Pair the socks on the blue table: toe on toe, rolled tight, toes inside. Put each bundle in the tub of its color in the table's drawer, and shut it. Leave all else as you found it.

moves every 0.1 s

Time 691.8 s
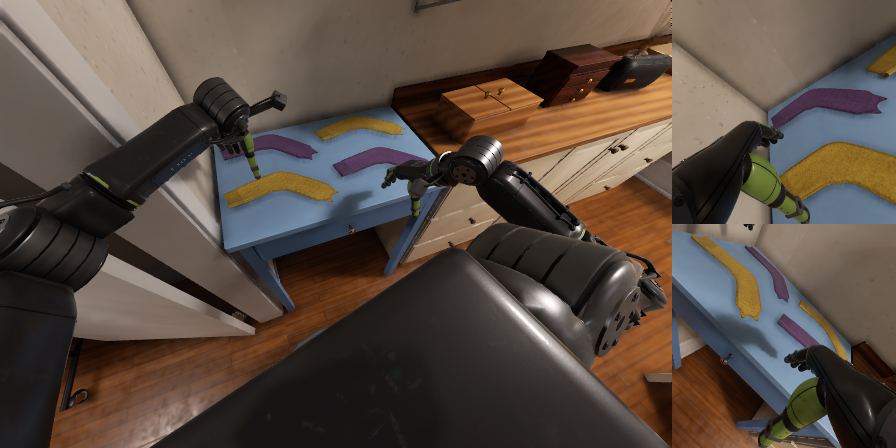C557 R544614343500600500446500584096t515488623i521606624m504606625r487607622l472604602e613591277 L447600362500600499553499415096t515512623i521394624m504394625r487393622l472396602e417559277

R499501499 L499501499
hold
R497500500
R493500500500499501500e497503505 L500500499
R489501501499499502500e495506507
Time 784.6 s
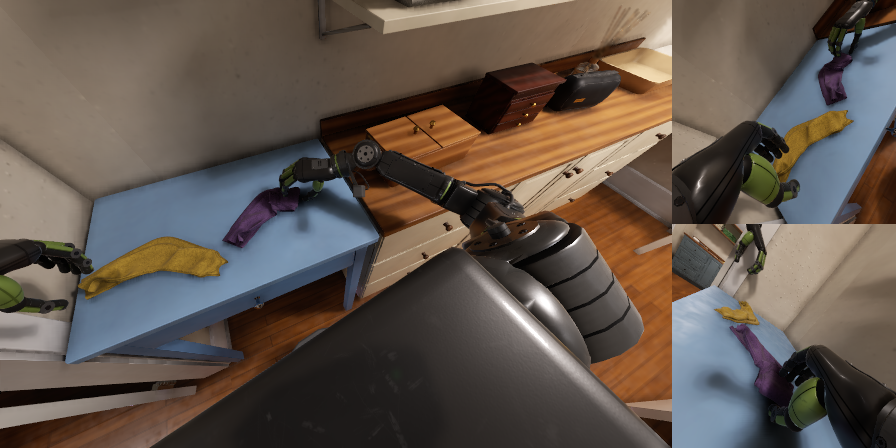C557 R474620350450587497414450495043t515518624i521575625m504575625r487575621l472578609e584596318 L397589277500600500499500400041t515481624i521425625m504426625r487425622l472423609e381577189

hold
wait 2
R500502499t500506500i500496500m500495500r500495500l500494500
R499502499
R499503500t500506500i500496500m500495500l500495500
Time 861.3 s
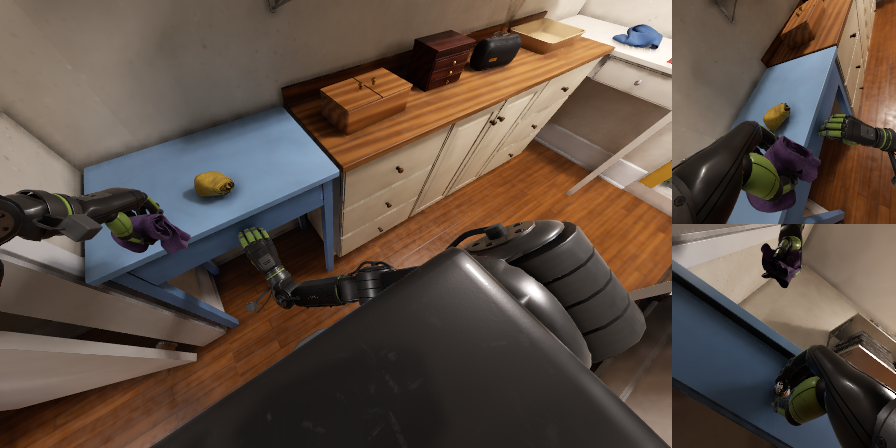C557 R432650334440518578489402514011t515530624i521559625m504552626r488553622l472556609e526623287 L411598308500600500483500401015t515472624i521442626m504441625r487448622l472446609e386588223

Rt502526491i499486495m501497497
Rt503530487i499484493m501496496
Rt503529488i499483493m500495497
R501499498t503530486i498482492m500495497
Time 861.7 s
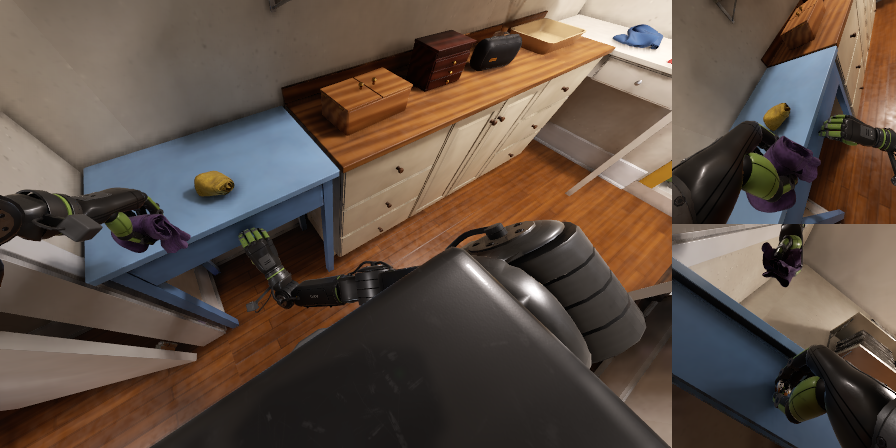C557 R432650334440518578489402514004t516535623i522557625m504551623r488552622l472554609e526623287 L411598308500600500483500401015t515472624i521442626m504441625r487448622l472446609e386588223

hold
Ri498481492
R504498495i500482493m501495498
R508498489
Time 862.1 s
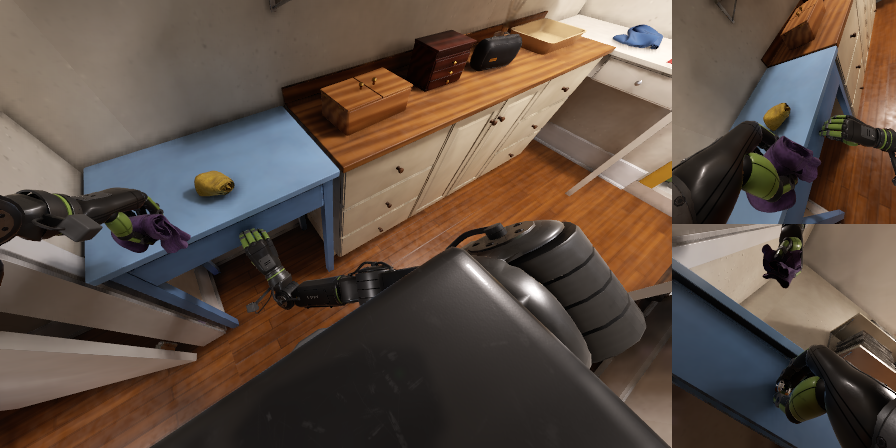C557 R433650333440518578488402514005t515535623i521558625m504551624r488552622l472554609e527623287 L411598308500600500483500401015t515472624i521442626m504441625r487448622l472446609e387588223

R513498480
R517498472
R521498466
R523498462
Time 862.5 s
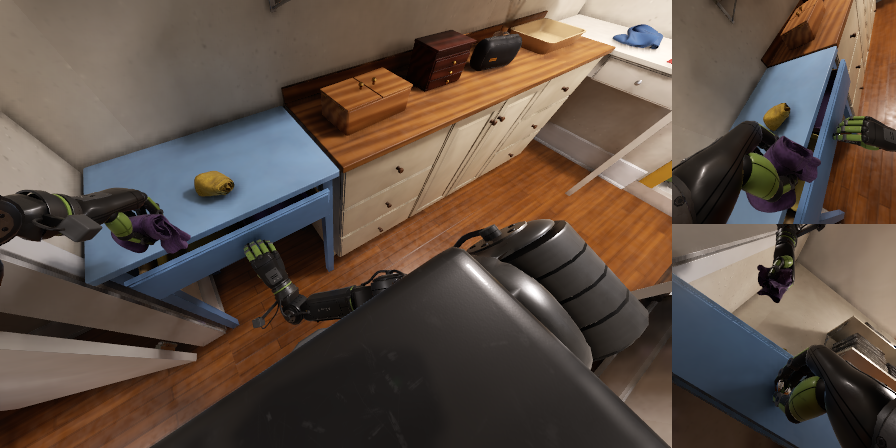C557 R440650322440519578488402515004t516536623i523557625m505551624r488552622l472554609e536626283 L411598308500600500483500401015t515472624i521442626m504441625r487448622l472446609e386588223

R524498460
R524497460
R524497460
R524497460501499501500
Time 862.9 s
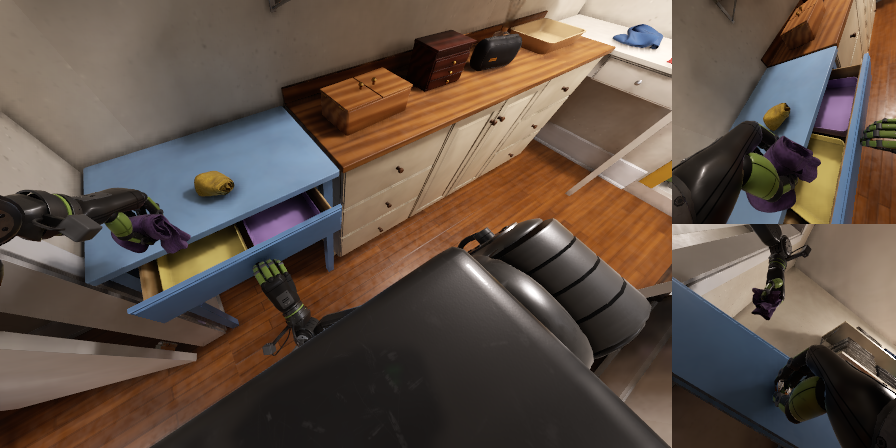C557 R450650306440519578488402515003t516536623i523557625m505550624r488552622l472554609e546628277 L411598308500600500483500401015t515472624i521442626m504441625r487448622l472446609e386588223

R522497461
R520497465
R517497470
R514497475
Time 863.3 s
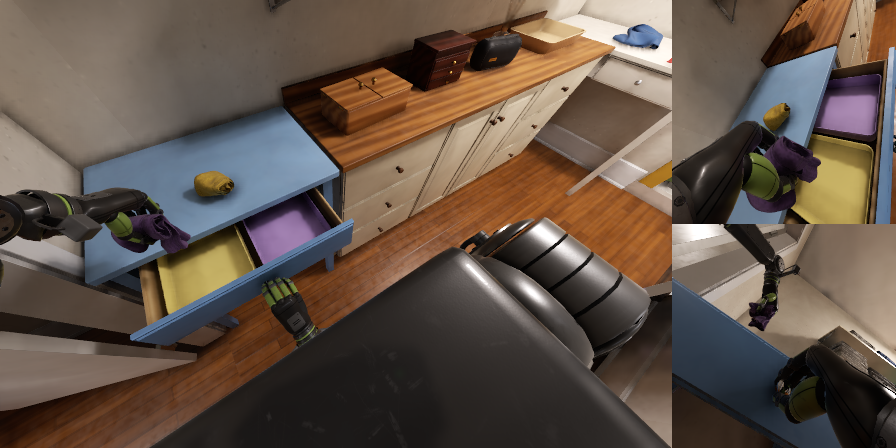C557 R458650294440519578488402515003t516536623i523557625m505550623r488552622l472554609e554629271 L411598308500600500483500401015t515472624i521442626m504441625r487448622l472446609e386588223

R510497482
hold
hold
hold
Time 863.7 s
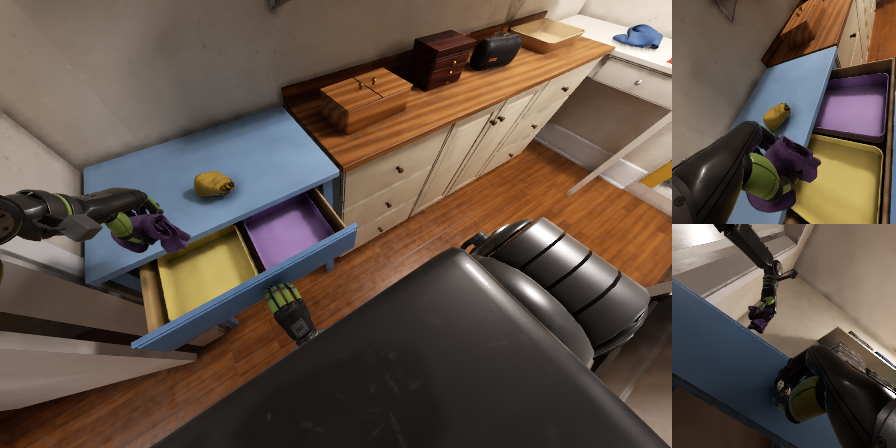C557 R459650291440519578488402515003t516536623i523557625m505550623r488552622l472554609e555629269 L411598308500600500483500401015t515472624i521442626m504441625r487448622l472446609e386588223

L522504507498503501500
L544508515495506502500
R501497496 L553509519495508502500
L552510519495508502500
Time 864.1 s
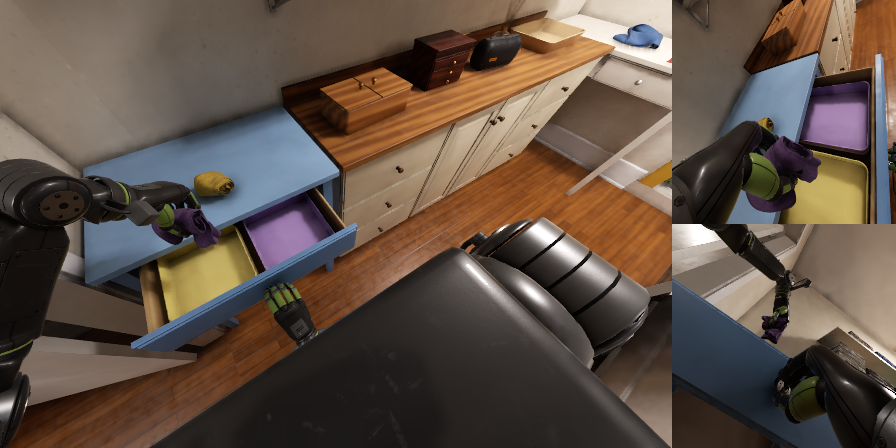C557 R459650291440519578488402515003t516536623i523557625m505550623r488552622l472554609e555629269 L429601315498600494474493404015t515472624i521442626m504441625r487448622l472446609e391589235

L550510518495507502500
L551509518495507502500
L551509517495508502500
L550510517495508502500
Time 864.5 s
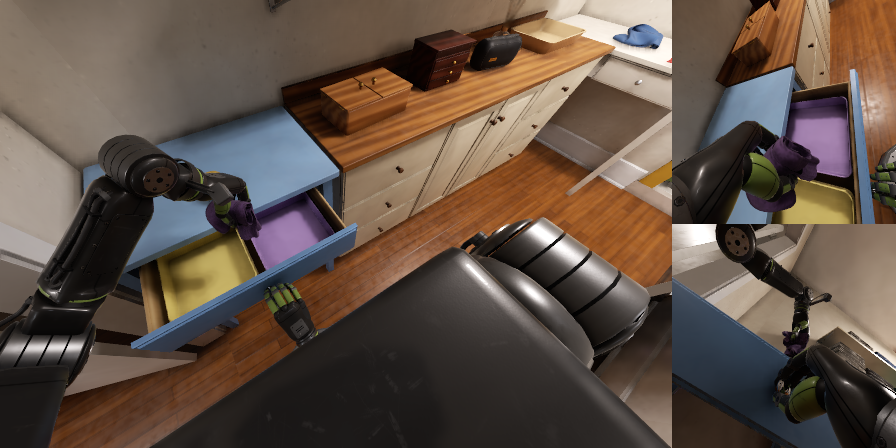C557 R459650291440519578488402515003t516536623i523557625m505550623r488552622l472554609e555629269 L451605323494599486463484408015t515472624i521442626m504441625r487448622l472446609e402589253

L546515516495507501500e522491529
L540521514496505501500e519493522
L528533509497503501500e518505511
L518544506498501501500
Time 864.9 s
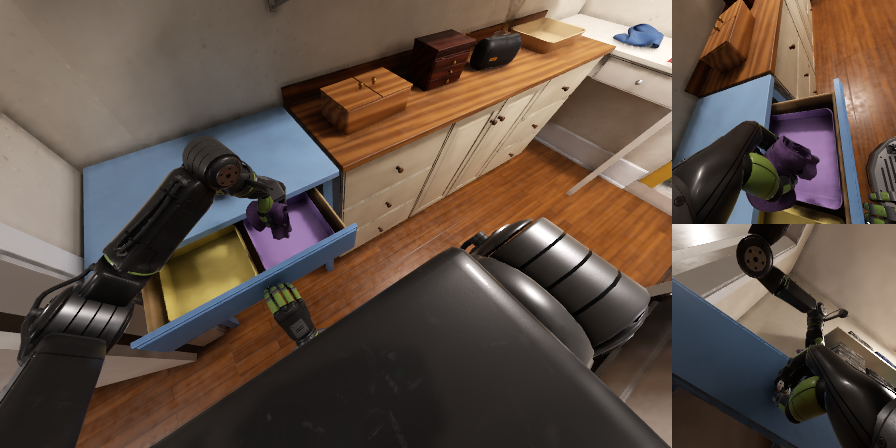C557 R459650291440519578488402515003t516536623i523557625m505550623r488552622l472554609e555629269 L466617328490597479458477412015t515472624i521442626m504441625r487448622l472446609e412588263

L512550504499500501500
L510551504499500501500
L509548503501500500500
L507542503503500499500
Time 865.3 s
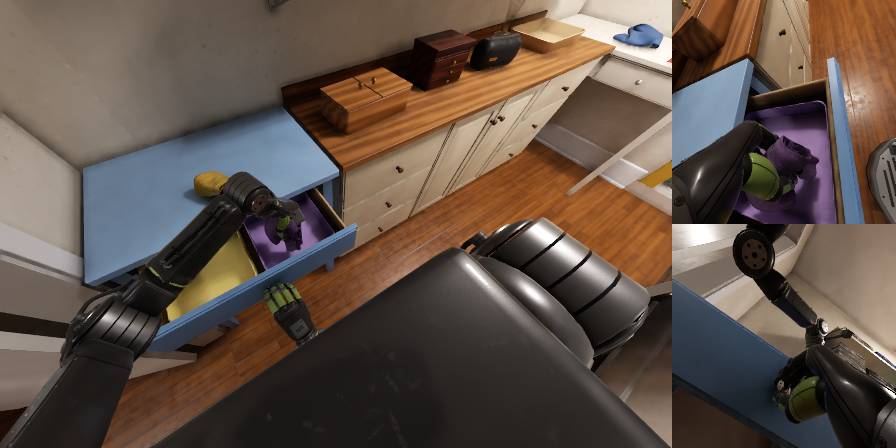C557 R459650291440519578488402515003t516536623i523557625m505550623r488552622l472554609e555629269 L470638330490597478458476412015t515472624i521442626m504441625r487448622l472446609e418596261

L505533504506500497500
L505524506509500496500
L504519507512500494500
L504516507515500493500
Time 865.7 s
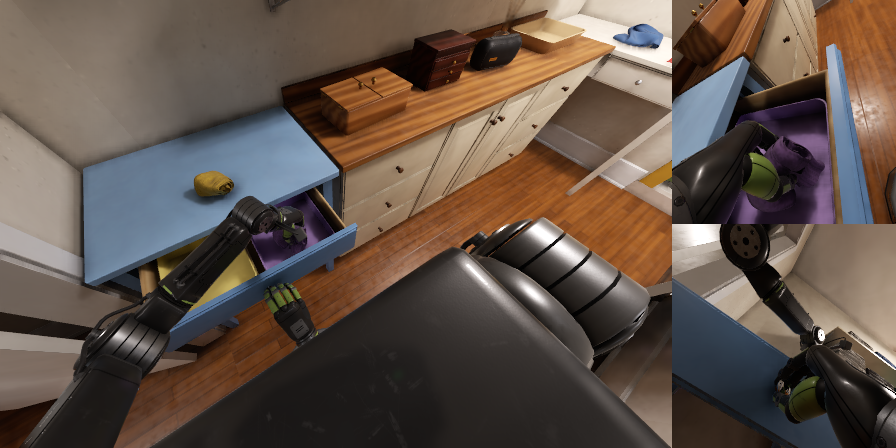C557 R459650291440519578488402515003t516536623i523557625m505550623r488552622l472554609e555629269 L472649334497600493457492410015t515472624i521442626m504441625r487448622l472446609e420603255

L502514504519500491500
L500513499521500490500
R500497496501500501500 L500509497514500494500
hold
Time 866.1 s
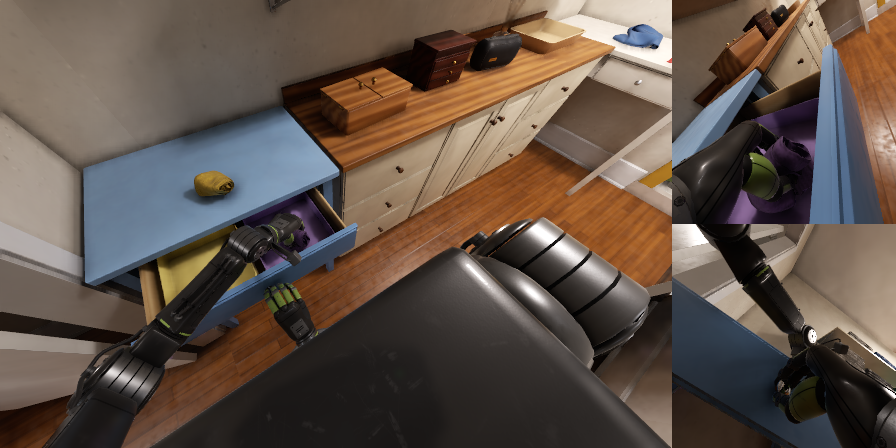C557 R459650291440518578489402514003t516536623i523557625m505550623r488552622l472554609e555629269 L473653336508598516457518411015t515472624i521442626m504441625r487448622l472446609e418610243

hold
L500501499
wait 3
L500500498
hold
